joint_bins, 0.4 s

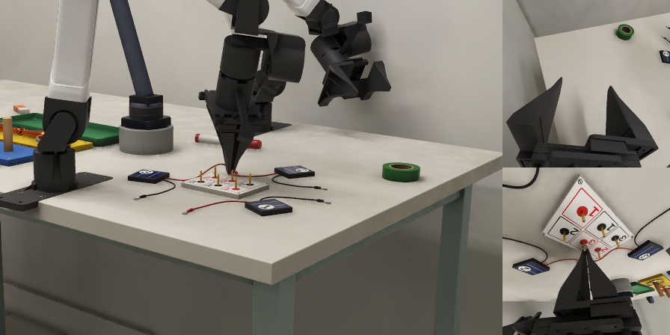R joints 37 7 117 62 70 -104, 267 -125 29, -29 20 -93, -65 -76 4, 3. L joints -51 -25 154 37 35 102, 301 336 107, 72 -41 -56, -53 -84 -8, 75. Camera 953 -1208 333, -50 83 -23, 85 52 2

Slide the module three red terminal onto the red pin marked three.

127 133 129 125 127 128 0 128 128 128 128 128 128 255
